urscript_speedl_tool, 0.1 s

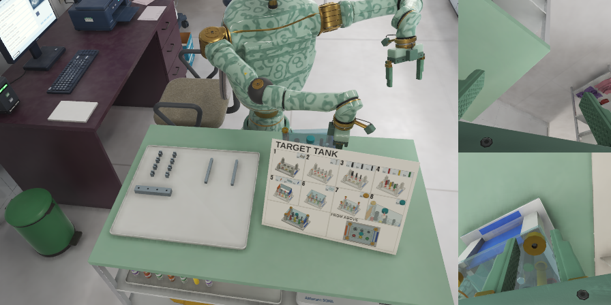R 308 943 867, 0 100 0, -27 0 -96, 36. L 574 825 1087, 10 92 -37, 96 0 28, 110. Base. Camera 1056, -6 73 68, 100 8 0

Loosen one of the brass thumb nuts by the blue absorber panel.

speedl(in_tool([-0.003, -0.003, 0.002, 0.03, 0.02, 2.07]), a=5) # right
rq_move(171) # right
speedl(in_tool([0.000, 0.000, 0.000, 0.00, 0.00, 0.00]), a=5) # left
rq_move(0) # left
set_base([0.000, 0.000, 0.00])
